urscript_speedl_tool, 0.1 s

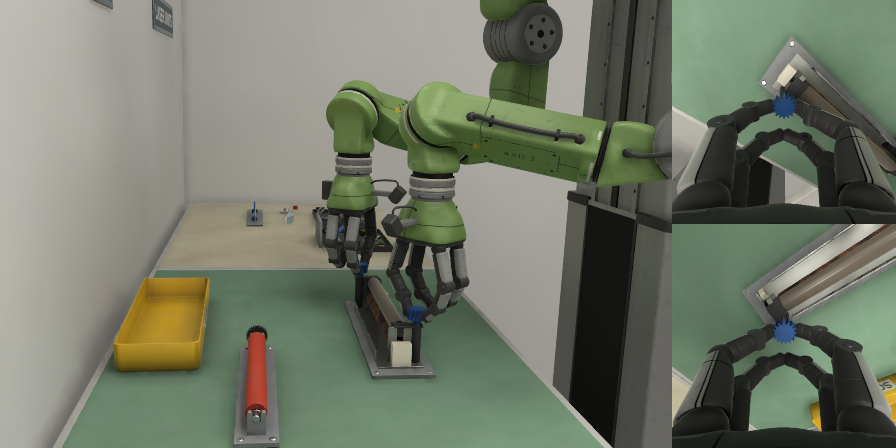R 31 295 1172, 0 100 0, -40 0 -92, 17, tips 18 -15 146, 18 18 146, -18 5 142, -18 -5 142. L 130 296 941, 0 100 1, -69 0 72, 17, tips 18 16 147, 18 -17 146, -18 -5 143, -18 5 143. Base. Camera 377, 0 19 98, 100 -2 0

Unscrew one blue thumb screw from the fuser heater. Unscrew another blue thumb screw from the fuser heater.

speedl(in_tool([0.003, 0.044, -0.002, -0.01, -0.01, -2.21]), a=5) # right
rq_move(251) # right
set_thumb([-0.005, -0.013, 0.012]) # right
set_index([0.000, 0.019, 0.010]) # right
set_middle([0.000, 0.021, 0.012]) # right
set_ring([0.000, -0.020, 0.011]) # right
speedl(in_tool([0.009, 0.038, -0.001, 0.05, 0.05, -2.21]), a=5) # left
rq_move(251) # left
set_thumb([0.005, 0.011, 0.011]) # left
set_index([0.000, -0.021, 0.011]) # left
set_middle([0.000, -0.011, 0.011]) # left
set_ring([0.000, 0.022, 0.011]) # left
set_base([0.000, 0.000, 0.00])
